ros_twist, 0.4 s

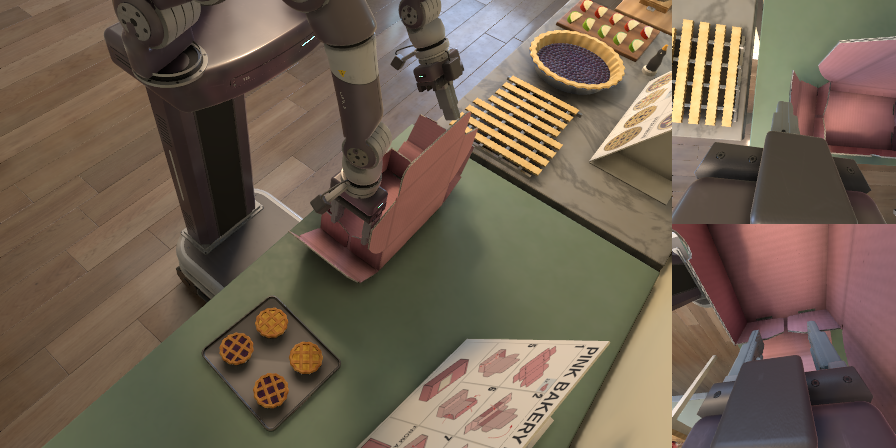R 429 -105 79, -1 -1 -100, 100 0 -1, 64. L 426 222 151, 58 -2 -81, -6 -100 -2, 0. Base. Camera 734 -599 876, -34 48 -81, 76 65 7

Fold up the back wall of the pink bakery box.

right_twist: {linear: {x: -0.001, y: 0.000, z: -0.002}, angular: {x: 0.01, y: 0.00, z: -0.01}}
right_gripper: {position: 0.065}
left_twist: {linear: {x: 0.038, y: 0.011, z: -0.057}, angular: {x: -0.43, y: -0.18, z: 0.09}}
left_gripper: {position: 0.000}
cmd_vel: {linear: {x: 0.000, y: 0.000}, angular: {z: 0.000}}
